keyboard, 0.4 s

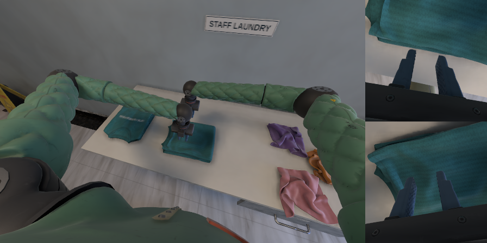R 45 637 595, 0 100 1, 97 0 -24, 31. L 2 637 413, 0 100 0, 97 0 -23, 31. Base. Head 16 49. Camera 1587, 0 76 65, 100 0 0

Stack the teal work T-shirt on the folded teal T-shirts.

R> d79 f12 s11 z9 L> d75 f12 s22 z10
